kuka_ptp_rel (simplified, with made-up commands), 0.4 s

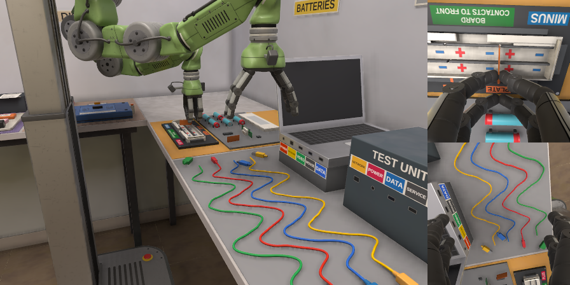R joints 41 -17 94 40 112 157 -98, 392 -469 185, 0 0 -100, -98 19 0, 126, tips 18 -74 147, 18 74 147, -18 74 147, -18 -74 147. L joints -29 -40 73 73 48 -132 -11, 361 43 42, 1 0 -100, -3 100 -1, 0, tips 18 6 147, 18 -7 147, -18 -5 146, -18 7 146. Torso joints 776. Base. Camera 70 -1122 356, 29 90 -33, 95 -31 -1

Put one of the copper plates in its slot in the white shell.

L: PTP_REL {A1 0.31, A2 0.93, A3 -0.52, A4 -1.01, A5 0.01, A6 0.16, A7 -0.36}
